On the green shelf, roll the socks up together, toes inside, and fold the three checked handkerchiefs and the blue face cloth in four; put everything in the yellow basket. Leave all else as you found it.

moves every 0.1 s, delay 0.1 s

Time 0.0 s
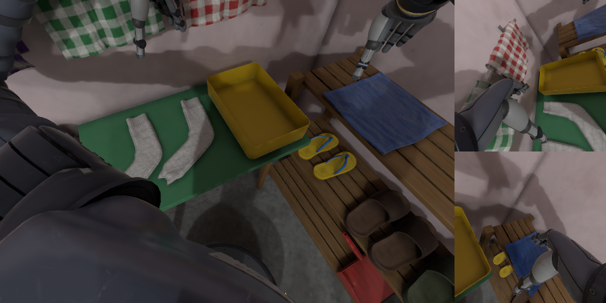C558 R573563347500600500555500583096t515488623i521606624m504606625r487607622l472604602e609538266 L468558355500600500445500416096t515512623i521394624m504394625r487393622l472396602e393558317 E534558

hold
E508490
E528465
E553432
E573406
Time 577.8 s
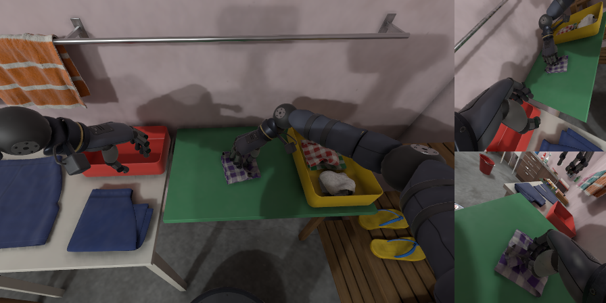C550 R516644358492600499403492478006t516540622i521560625m504561625r488560622l473561609e590579308 L445599327505600507441509420043t515482624i521424625m504424625r487424622l472421609e367544254 E500550

R501502500500500498500t499483502i500504500m500503500r500504500l499505500
R501503500500500497500t500484502i500503500m500503500r500504500l500504500
R501503500t500485501i500502500m500503500r500504500l500503500
R501503500500500499500t500486500i500503500m500504500r500504500l500504500
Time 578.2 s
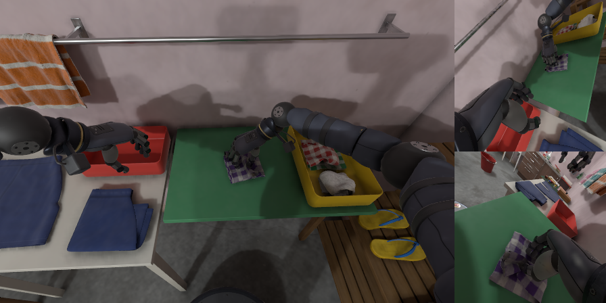C550 R516643358496600499402495479024t515527624i521566625m504565625r488566622l472568609e590578308 L445599327505600507441509420043t515482624i521424625m504424625r487424622l472421609e367544254 E500550

R501503500500500499500t500488500i500503500m500504500r500503500
Rt500490500i500504500m500505500r500504500l500505500
Ri500504500
Rt500493500i500505500m500504500r500505500l500505500
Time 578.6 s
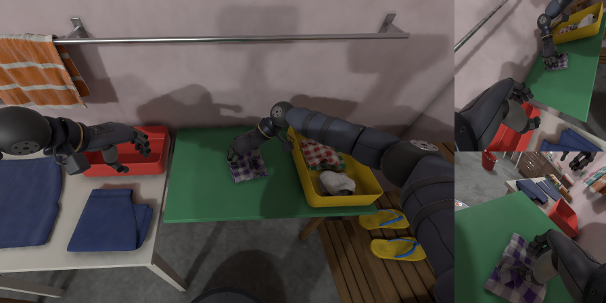C550 R516643358497600499402497478039t515516624i521570625m504570625r487571622l473573609e589577309 L445599327505600507441509420043t515482624i521424625m504424625r487424622l472421609e367544254 E500550

Rt501495500i500504500m500503500l500503500
Rt501494500i500506500m500505500r500504500l500504500
Ri500505500
R501502499500500499500t501494500i500507500m500505500r500504500l500504500
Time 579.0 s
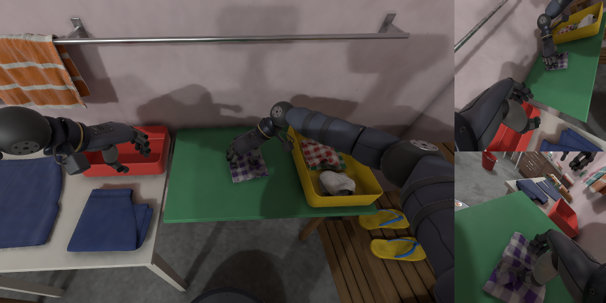C550 R516643358497600499402497478047t515513624i521575625m504575625r487576622l473578609e589577309 L445599327505600507441509420043t515482624i521424625m504424625r487424622l472421609e367544254 E500550

hold
Rt501494500i500507500m500505500r500505500l500504500
Rt500496500m500505500l500503500
Rt500495500i500507499m501507500r500505500l500504500
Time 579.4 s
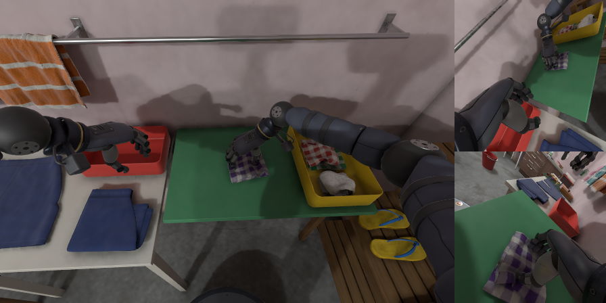C550 R516644357498600499402498479056t515509624i521581625m504579625r487580622l473582609e589577309 L445599327505600507441508420043t515482624i521424625m504424625r487424622l472421609e367544254 E500550

Rm501506500l500503500
Rt500497500i500501500m501505500
Rt500498500i500497500
Rt500504501i500496501m500500501r500495500l500495500
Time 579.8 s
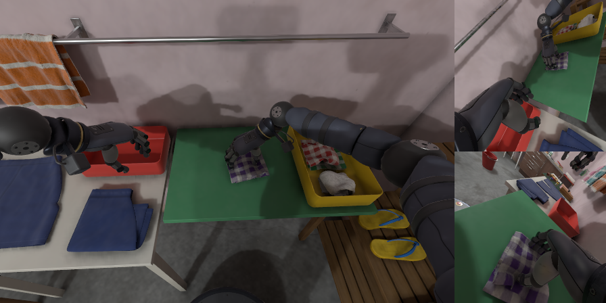C550 R516644357498600499402498479065t515506624i521588625m505585625r487585622l473586609e589577309 L445599327505600507441509420043t515482624i521424625m504424625r487424622l472421609e367544254 E500550

Rt500511500i500495500m499497500
Rt500516499i500493500m499495500
R500502500t500516499m500495500
Rt500510499i500495500m500495500r500496500l500497500
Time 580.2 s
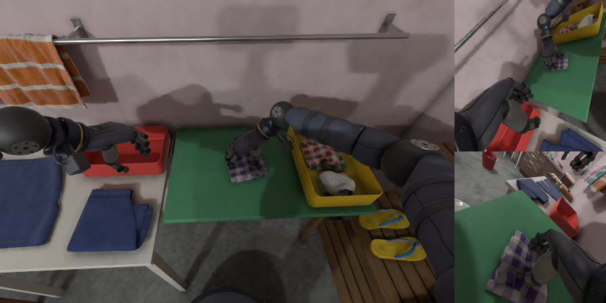C550 R516644358498600499402498479054t515514624i521582625m504584625r487580622l473581609e589577309 L445599327505600507441509420043t515482624i521424625m504424625r487424622l472421609e367544254 E500550

Rt500504500i500496500m500494500r500494500l500495500
Rr500494499l500494500
Rt500499500m500496500r500495499l500495500
R500500500i500499500m500497500r500496500l500496500
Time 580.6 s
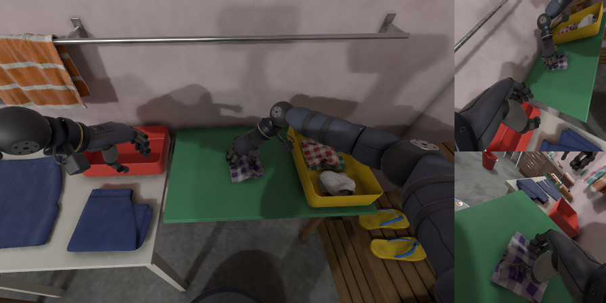C550 R516644358498600499402498479039t515522624i521576625m504578625r487575622l473577609e589577309 L445599327505600507441508420043t515482624i521424625m504424625r487424622l472421609e367544254 E500550

R500497500i500499500
R500493500t500499500r500498500l500498500
R499489500m500499500
R499488500t500493501i500504500m500504500r500509500l500508500
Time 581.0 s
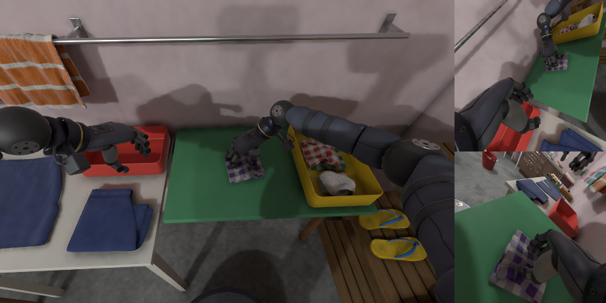C550 R516642357498600499402498478038t515522624i521575625m504575625r487571622l473573609e590576308 L445599327505600507441508420043t515482624i521424625m504424625r487424622l472421609e367544254 E500550

R500488500t500494501i500505501m500506501r500506500l500511500
R500489502500504499500t500491500i500507500m500508500r500511500
R499490504500510499500t500499500i500501500m500501500r500503500l500503500
R499492505500513499500t500497500i500502500m500501500r500505500l500502500e507490500
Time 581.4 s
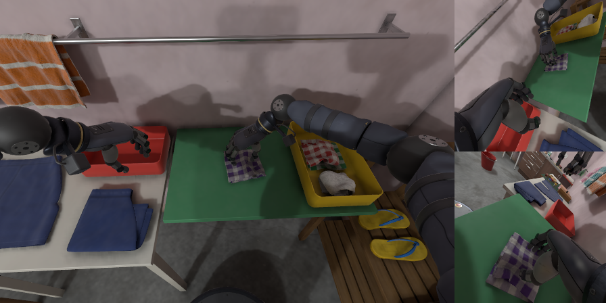C550 R516637358499600499402499481050t515515624i521580626m504580626r487578622l473582609e591574309 L445599327505600507441508420043t515482624i521424625m504424625r487424622l472421609e367544254 E500550

R500493506500514498500t500499500i500499500m500499500r500501500l499500500
R500492507500515498500i500501500
R499493507500515499500t500501500i500499500m500499500r500499500l500499500
R499493507500514499500
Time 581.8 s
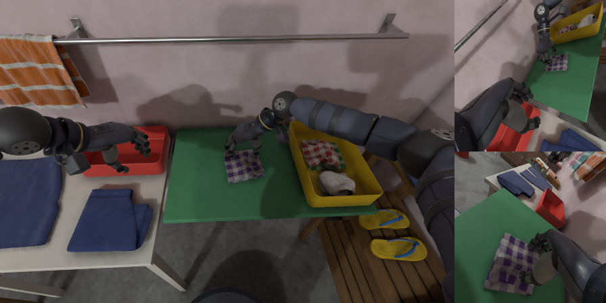C550 R516634361501600499400501502053t515513624i521580625m504581625r487582622l472583609e594570309 L445599327505600507441508420043t515482624i521424625m504424625r487424622l472421609e367544254 E500550

R500493507500514498500
R500494505500513499500i500499500r500499500l500499500
R500495504500510499500
R500497503500505499500
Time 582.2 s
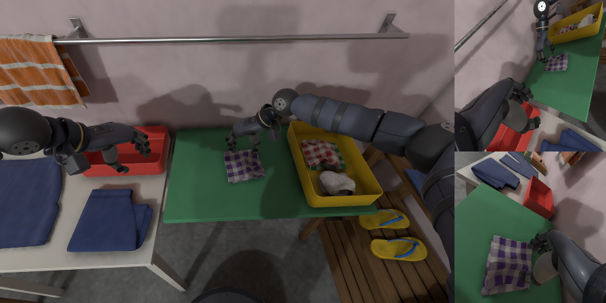C550 R515631363503600499403503524051t515514624i521580625m504580625r487581622l473583609e595566309 L445600327505600507441508420043t515482624i521424625m504424625r487424622l472421609e367544254 E500550

R500499501500502500500
hold
hold
Rt500501500m500499500r500499500
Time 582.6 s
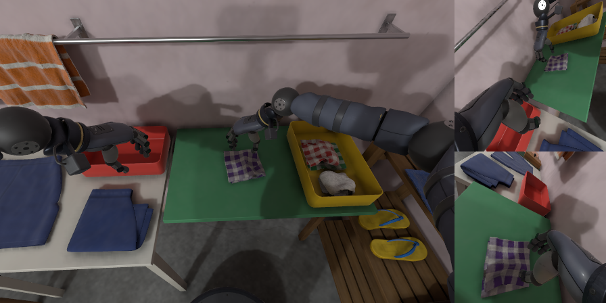C550 R515630364503600499404503529051t515514624i521579625m504580625r487580622l473582609e596565309 L445600327505600507441508420043t515482624i521424625m504424625r487424622l472421609e367544254 E500550

R500500501500503500500
R500500503499507500500r500498500l500499500
R500501505499511501500t500505500i500497500m500499500e501493501
R499502506499514501500t500502500m500498500r500498500l500498500e500494501
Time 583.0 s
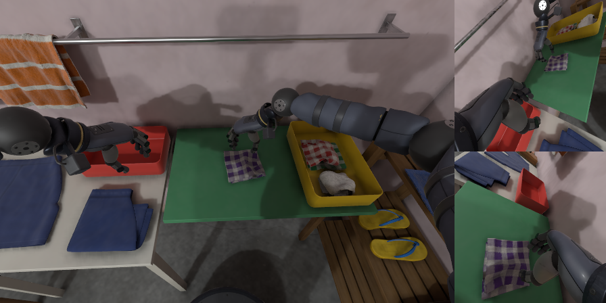C550 R515630365503600497407504536049t515515624i521579625m504579625r487579622l473581609e596565309 L445599327505600507441508420043t515482624i521424625m504424625r487424622l472421609e367544254 E500550

R500501506498516501500t500505500i500497500e500495501
R500502505498516501500t500501500m500498500r500498500l500498500
R500502506499516500500t500504500i500498500
R500501506499516500500t500499500i500499500r500498500l500497500
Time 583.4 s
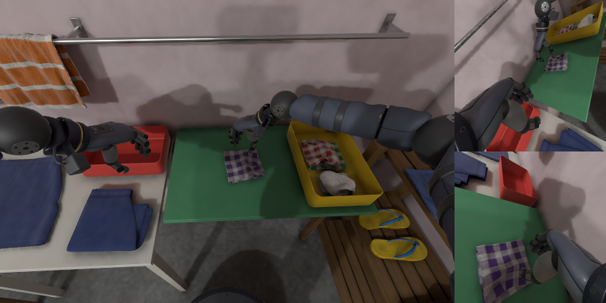C550 R515631368501600494418504557043t515519624i521576625m504577625r488577622l473579609e596562310 L445599327505600507441508420043t515482624i521424625m504424625r487424622l472421609e367544254 E500550

R500502506498516501500t500504500i500497500m500499500
R500502506498516501500t499500500i500498500m500497500r500498500
R500502505498516501500t500504500i500498500m500499500l500499500
R499503504499516501500t499500500m500498500r500498500l500499500
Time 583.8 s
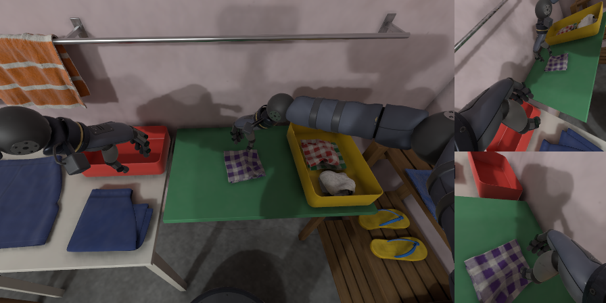C550 R515632370498600492434505575038t515521624i521573625m504575625r488575622l473577609e595561310 L445599327505600507441508420043t515482624i521424625m504424625r487424622l472421609e367544254 E500550

R499504503499516501500t500499500
R498505501499516500500t500499500m500499500l500499500e494499503
R497507500500516500500m500499500
R497507500500516500500t500501500i500499500r500499500l500499500
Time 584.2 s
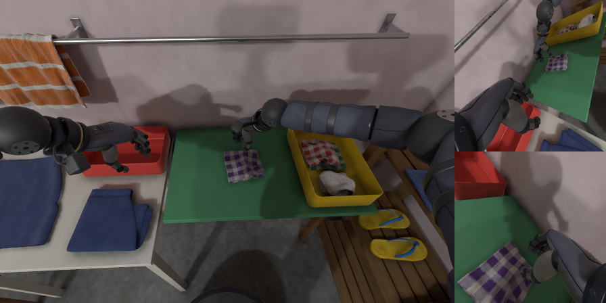C550 R514634371495599491454505589037t515521624i521573625m504573625r488573622l473576609e593561311 L445599327505600507441508420043t515482624i521424625m504424625r487424622l472421609e367544254 E500550

R497508499500516500500m500499500
R497509499500515500500
R497511499500513500500
R498512499500510500500
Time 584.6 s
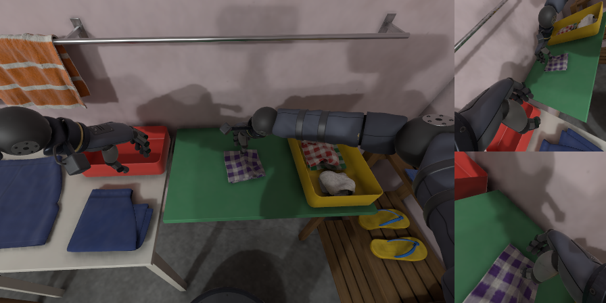C550 R513638371493599493476505597036t515521624i521572625m504572625r488573622l473575609e590565312 L445599327505600507441508420043t515482624i521424625m504424625r487424622l472421609e367544254 E500550

R499512499500505500500
R500509500
R500505500
R500502500
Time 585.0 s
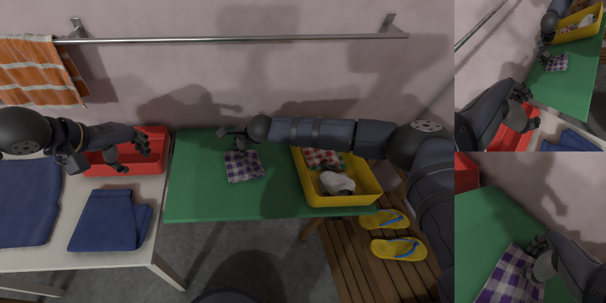C550 R512642371492599493483506598036t515521624i521572625m504572625r488573622l473575609e588568312 L445599327505600507441508420043t515482624i521424625m504424625r487424622l472421609e367544254 E500550

hold
hold
hold
R501502500501500499500
R501504499502501499500
